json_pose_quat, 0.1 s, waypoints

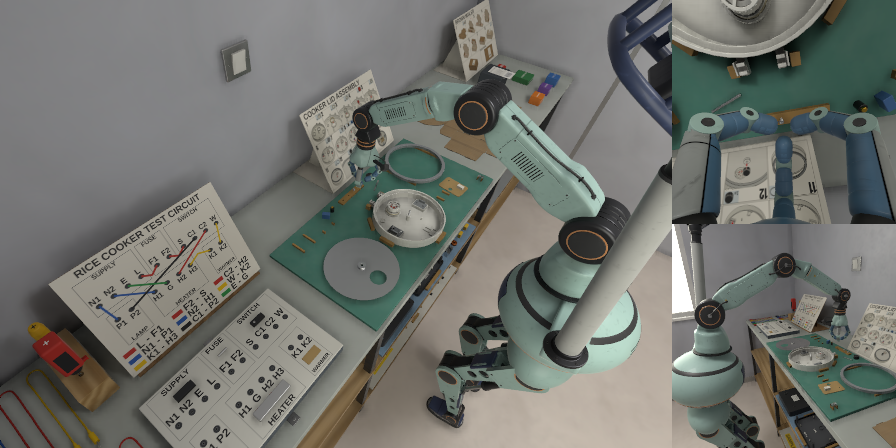R 617 -22 89, -1 2 -100, 65 76 0, 16, tips 0 -16 132, 14 8 133, -14 8 132. Base. Camera 99 831 967, 39 -54 -74, -79 -62 4
{"arm": {"position": [0.617, -0.022, 0.089], "rotation": [0.009, -0.348, -0.938, -0.005], "gripper": 0.016, "thumb": [0.000, -0.016, 0.132], "index": [0.014, 0.008, 0.133], "middle": [-0.014, 0.008, 0.132]}, "base": [0.000, 0.000, 0.000]}

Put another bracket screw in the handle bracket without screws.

{"arm": {"position": [0.637, -0.028, 0.080], "rotation": [0.003, -0.327, -0.945, -0.008], "index": [0.014, 0.007, 0.132]}}
